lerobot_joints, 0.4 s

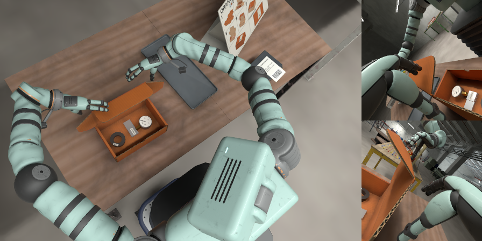R joints 57 47 -46 76 137 -62 -38, 557 -103 195, -1 46 -89, 30 85 43, 81, tips 13 -11 103, 17 88 105, 4 90 105. L joints 98 43 -112 54 -30 102 31, 520 113 250, -14 -38 -91, 50 77 -40, 81, tips 12 11 103, 17 -89 104, 3 -90 105. Torso joints 290. Base. Camera 116 181 1179, 21 -29 -93, -60 -79 12
{"right_j1.pos": 57.0, "right_j2.pos": 46.7, "right_j3.pos": -45.9, "right_j4.pos": 75.8, "right_j5.pos": 137.5, "right_j6.pos": -62.1, "right_j7.pos": -38.0, "right_grip.pos": 100, "right_thumb_x.pos": 12.9, "right_thumb_y.pos": -10.8, "right_thumb_z.pos": 103.0, "right_index_x.pos": 17.3, "right_index_y.pos": 88.0, "right_index_z.pos": 104.6, "right_middle_x.pos": 3.5, "right_middle_y.pos": 89.6, "right_middle_z.pos": 104.9, "left_j1.pos": 98.4, "left_j2.pos": 43.1, "left_j3.pos": -112.4, "left_j4.pos": 54.5, "left_j5.pos": -29.7, "left_j6.pos": 102.2, "left_j7.pos": 30.6, "left_grip.pos": 100, "left_thumb_x.pos": 12.3, "left_thumb_y.pos": 10.7, "left_thumb_z.pos": 103.0, "left_index_x.pos": 17.5, "left_index_y.pos": -88.8, "left_index_z.pos": 104.3, "left_middle_x.pos": 3.3, "left_middle_y.pos": -89.6, "left_middle_z.pos": 105.1, "t1.pos": 290.4, "forward.pos": 0.0, "left.pos": 0.0, "turn_left.pos": 0.0}

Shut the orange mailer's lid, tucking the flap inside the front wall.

{"right_j1.pos": 57.3, "right_j2.pos": 45.5, "right_j3.pos": -45.1, "right_j4.pos": 72.8, "right_j5.pos": 140.1, "right_j6.pos": -65.4, "right_j7.pos": -39.8, "right_grip.pos": 100, "right_thumb_x.pos": 12.8, "right_thumb_y.pos": -10.8, "right_thumb_z.pos": 103.0, "right_index_x.pos": 17.3, "right_index_y.pos": 88.6, "right_index_z.pos": 104.5, "right_middle_x.pos": 3.5, "right_middle_y.pos": 89.8, "right_middle_z.pos": 104.9, "left_j1.pos": 97.8, "left_j2.pos": 40.8, "left_j3.pos": -112.5, "left_j4.pos": 49.8, "left_j5.pos": -33.1, "left_j6.pos": 109.6, "left_j7.pos": 25.7, "left_grip.pos": 100, "left_thumb_x.pos": 12.8, "left_thumb_y.pos": 10.5, "left_thumb_z.pos": 103.7, "left_index_x.pos": 17.5, "left_index_y.pos": -89.7, "left_index_z.pos": 104.0, "left_middle_x.pos": 3.2, "left_middle_y.pos": -89.1, "left_middle_z.pos": 105.4, "t1.pos": 290.4, "forward.pos": 0.0, "left.pos": 0.0, "turn_left.pos": 0.0}
